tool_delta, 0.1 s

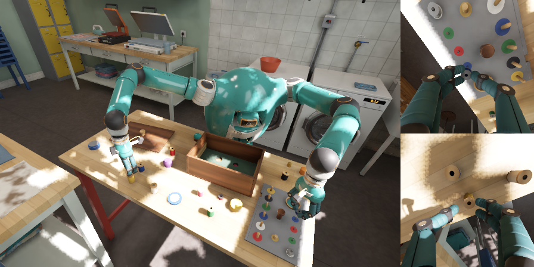R -277 607 581, 2 100 -1, 65 -2 -76, 30, tips 0 -24 145, 12 23 147, -12 23 147. L 369 612 407, 2 100 -3, -52 3 86, 9, tips 0 14 145, 12 -12 147, -12 -12 147. Base. Camera 679, 2 58 81, 100 -3 0

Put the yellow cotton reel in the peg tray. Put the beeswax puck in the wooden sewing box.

R499502503500500499501t500500500i500500499m500500499 L497500516500500500491t500490495i500508496m500508497 B500500500
